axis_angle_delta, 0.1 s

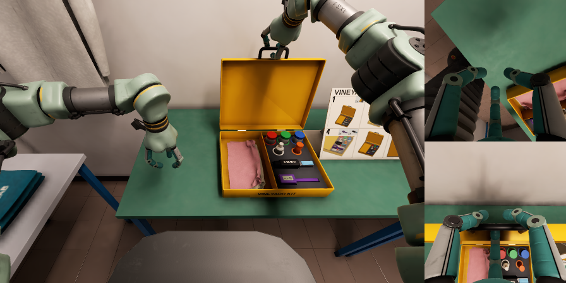R 807 -227 386, 67 0 -74, -36 -87 -33, 29, tips 0 -22 146, 20 12 147, -19 11 147. L 451 141 169, 0 0 -100, 100 1 0, 35, tips 0 26 146, 22 -13 147, -22 -13 147. Base. Head 0 46. Camera 108 0 618, 69 0 -72, 0 -100 0

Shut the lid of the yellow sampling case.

right position: 0.3 0.0 -0.3; gripper: 2.1; thumb: 0.0 0.5 0.0; index: -0.4 -0.2 0.0; middle: 0.4 -0.3 0.0
left position: 0.0 0.0 0.0; gripper: 3.5; thumb: 0.0 0.0 0.0; index: 0.1 0.0 0.0; middle: -0.1 0.0 0.0
base: 0.0 0.0 0.0
head: 0.1 -0.1
